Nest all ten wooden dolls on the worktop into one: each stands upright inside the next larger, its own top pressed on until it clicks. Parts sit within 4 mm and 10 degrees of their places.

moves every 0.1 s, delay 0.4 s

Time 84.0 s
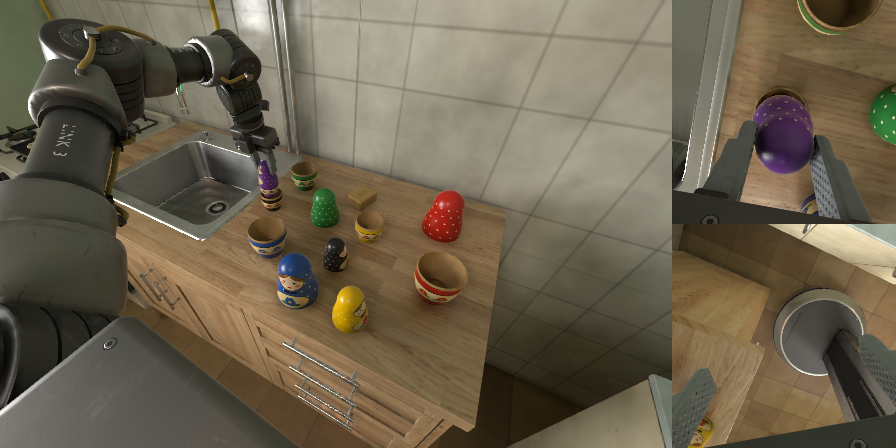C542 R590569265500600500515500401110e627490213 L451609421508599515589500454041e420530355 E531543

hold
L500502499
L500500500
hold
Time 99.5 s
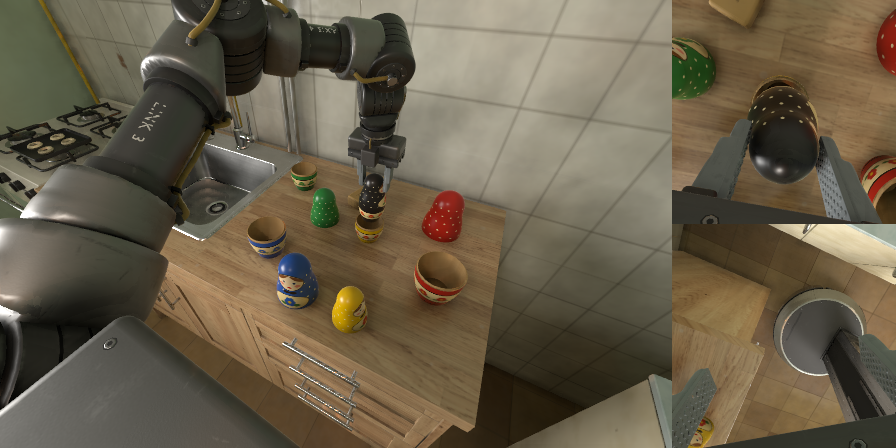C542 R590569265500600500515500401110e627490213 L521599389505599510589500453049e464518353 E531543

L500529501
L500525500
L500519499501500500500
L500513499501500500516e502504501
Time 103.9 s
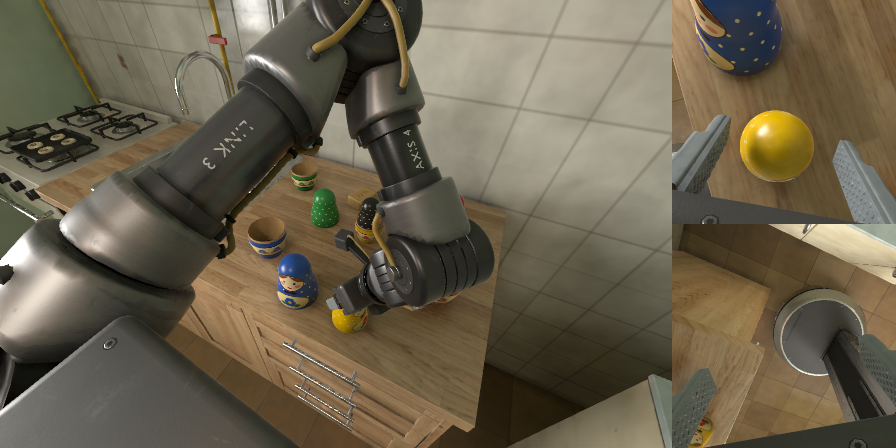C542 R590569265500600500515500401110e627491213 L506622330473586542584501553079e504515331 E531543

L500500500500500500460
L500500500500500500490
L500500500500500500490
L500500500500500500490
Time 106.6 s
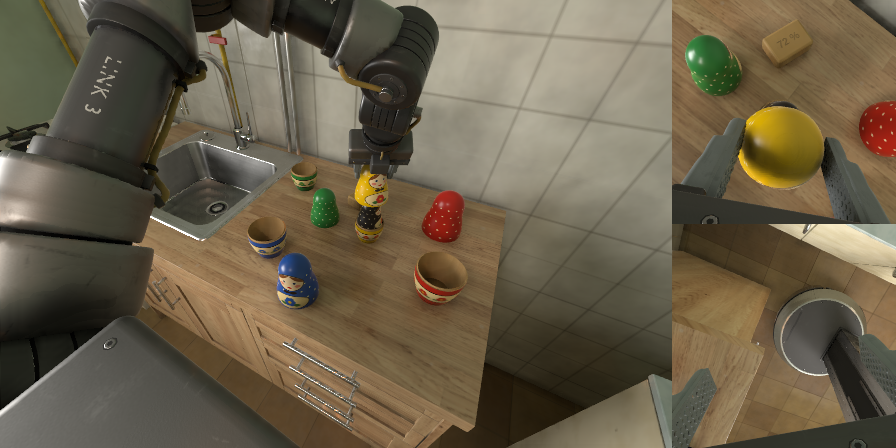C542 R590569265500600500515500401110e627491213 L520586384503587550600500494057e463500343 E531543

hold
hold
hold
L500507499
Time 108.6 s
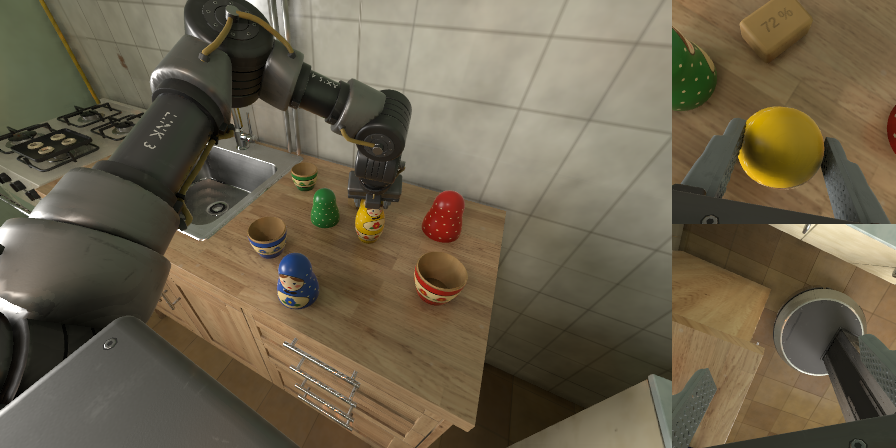C542 R590569265500600500515500401110e627491213 L521613390507586550599500487057e465523355 E531543

L493454508
L486449516500501499500e477471491
L479451525501502500500
L472460534501503500500
L467469541500503500500
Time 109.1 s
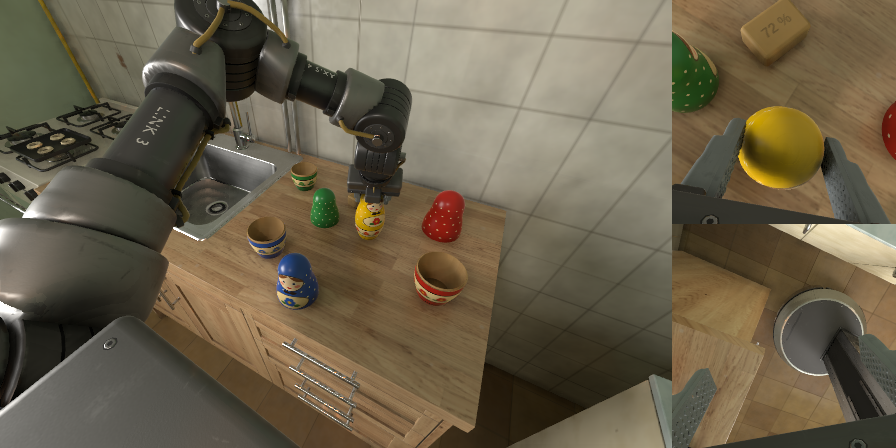C542 R590569265500600500515500401110e627490212 L521610390507587550599500486057e463519354 E531543

L464478545500504500500
L464484546500504500500
L462491546501504500500e474514506
L462495547501504500500
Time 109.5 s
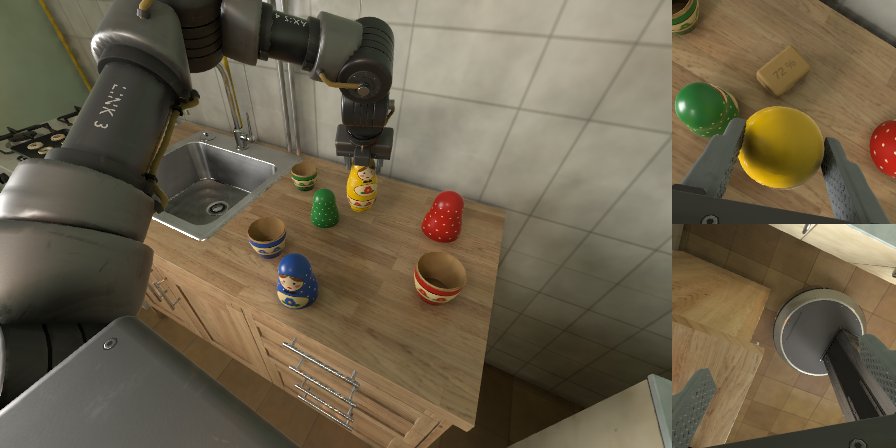C542 R590569265500600500515500401110e627491213 L514590399508586550599500484057e452510351 E531543

L462500548501504500500
L462503548501503500500e489521508
L463509547501503500500e494523509
L464513545500503500500
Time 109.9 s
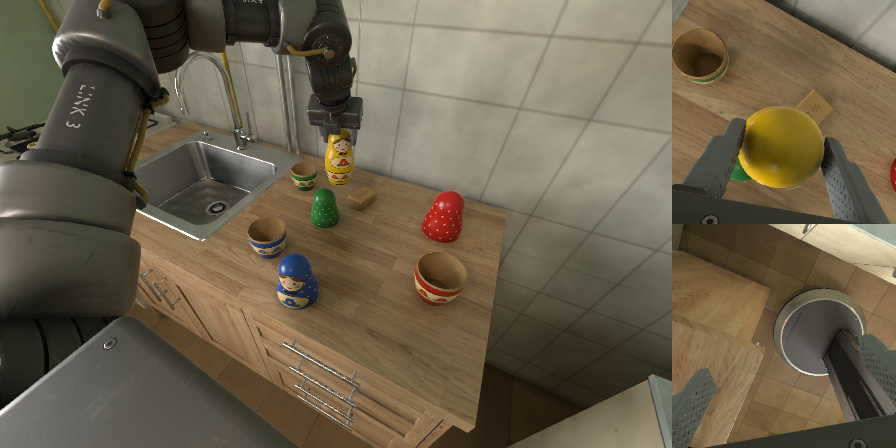C542 R590569265500600500515500401110e627491213 L500583417511587549598500479057e441512352 E531543

L468516540501504500500
L475518531501503500500e507524509
L484517520
L492514511
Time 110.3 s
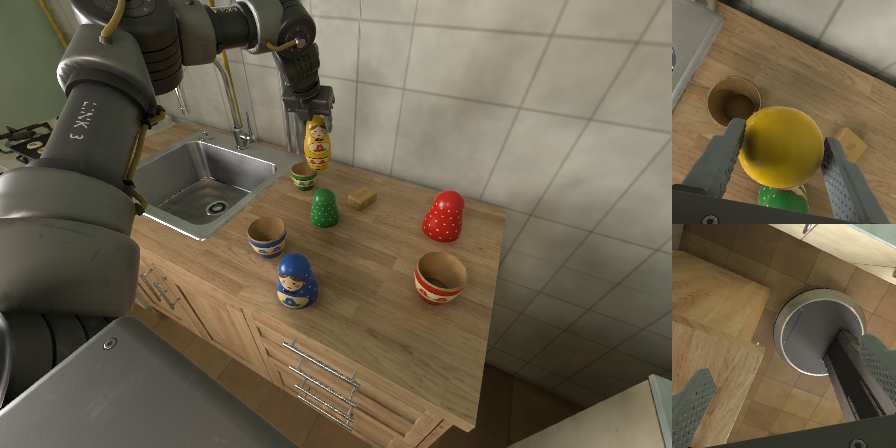C542 R590569265500600500515500401110e627490213 L485584436513587548597500474057e436520355 E531543

L498508504
hold
hold
hold
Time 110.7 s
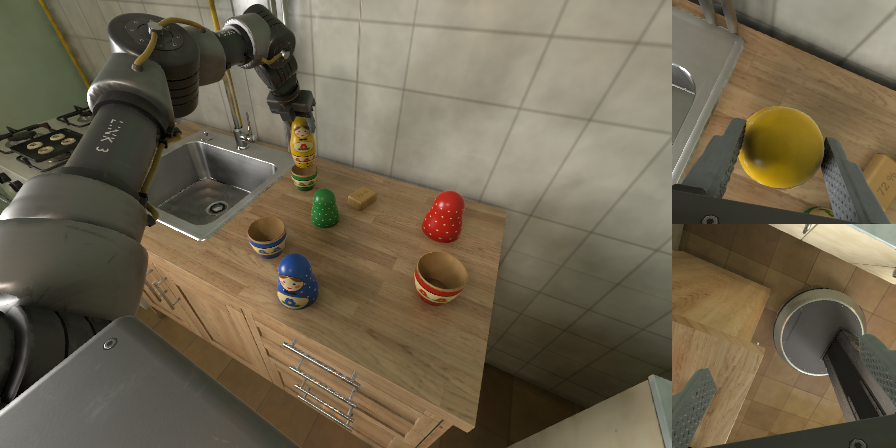C542 R590569265500600500515500401110e627491213 L474592449515587548595500470057e439529358 E531543

hold
hold
L500506500
L501514499
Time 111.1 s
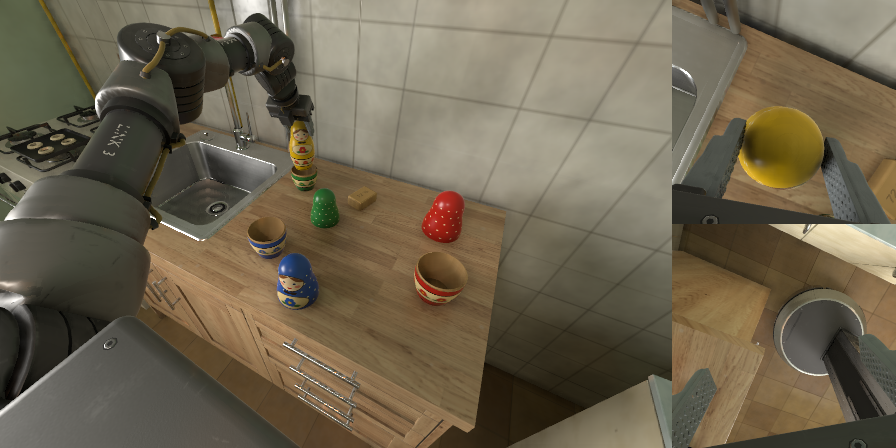C542 R590569265500600500515500401110e627491213 L473594450515586548595500470057e439531359 E531543

L500526499
L500532500
L499532500
L500527500
L500520499
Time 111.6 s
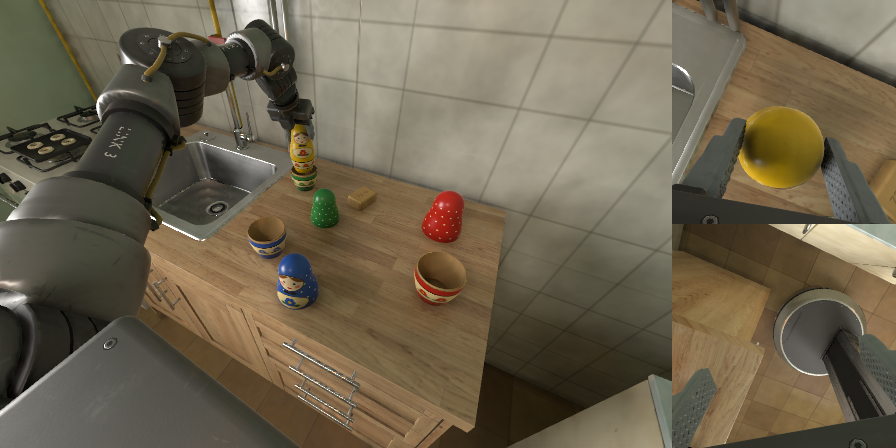C542 R590569265500600500515500401110e627491213 L474597450515586548595500470057e439532359 E531543

L500514499500500500515
L500507499
hold
hold
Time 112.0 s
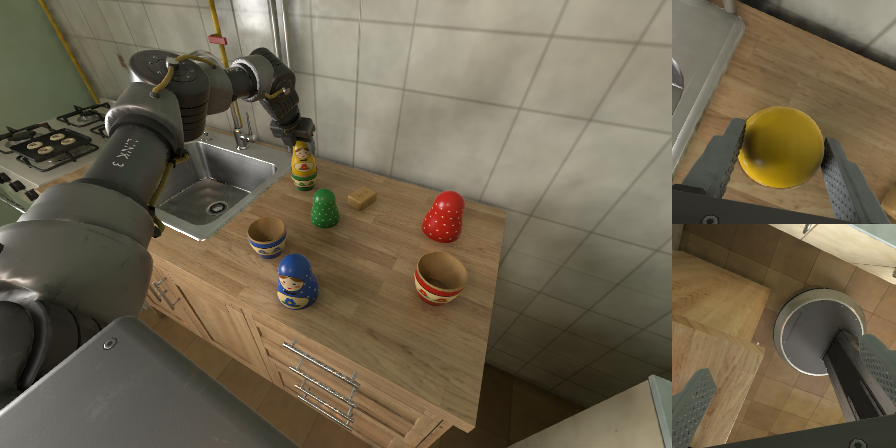C542 R590569265500600500515500401110e627491213 L473608450515586548595500470057e438539360 E531543

hold
hold
L500492500
L500483499500500500515
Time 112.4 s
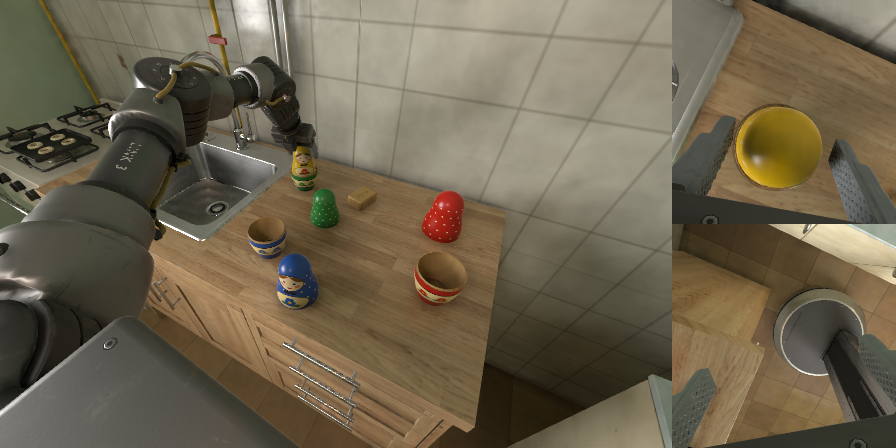C542 R590569265500600500515500401110e627491213 L474612450515586548595500470073e437541361 E531543

L502469496
L504463490
L511473475
L517491458
L521507449
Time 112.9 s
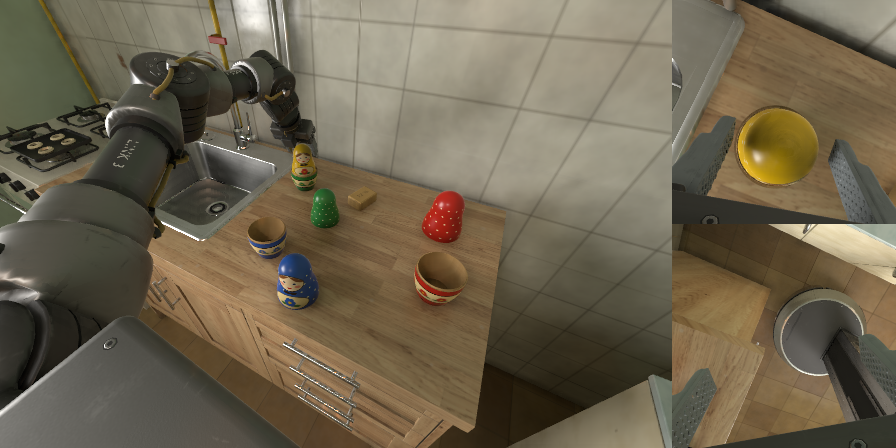C542 R590569265500600500515500401110e627491213 L474608450515586548595500470072e437539360 E531543

L522513448499501500500e480496495
L522517450e488498497
L521519451
L519518456
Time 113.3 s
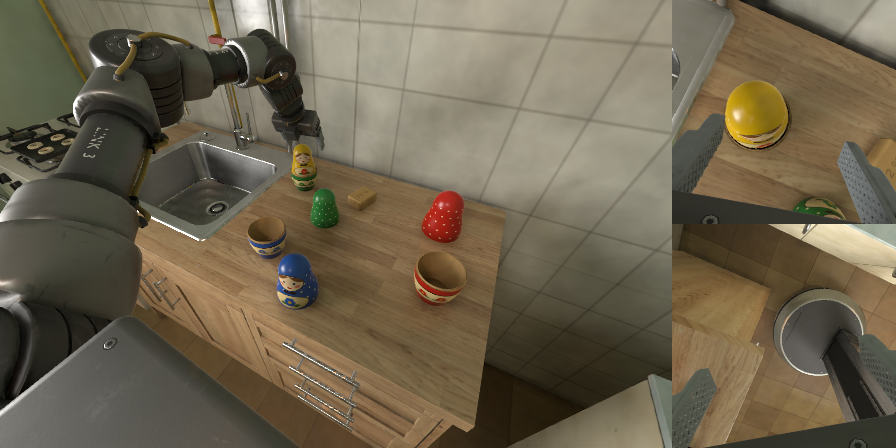C542 R590569265500600500515500401110e627491213 L478600438515586548595500470087e431532358 E531543

L516516463
L511512473
L507508482
L504504491
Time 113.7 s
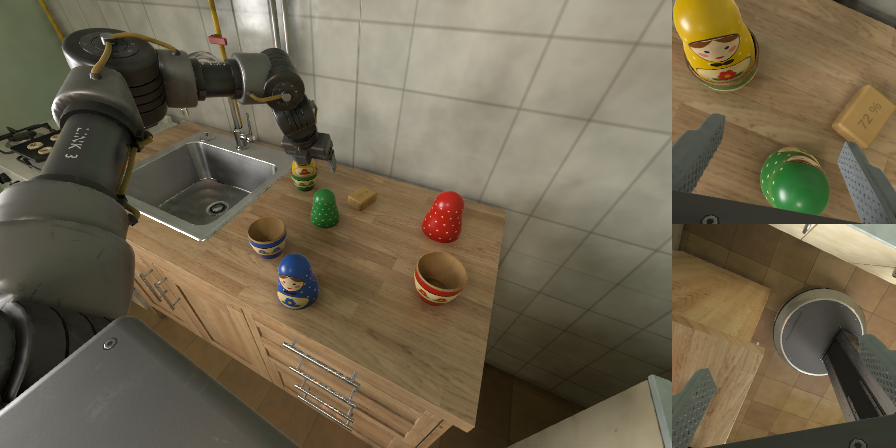C542 R590569265500600500515500401110e627491213 L487606419515586548595500469087e424531357 E531543

hold
hold
hold
L500508500
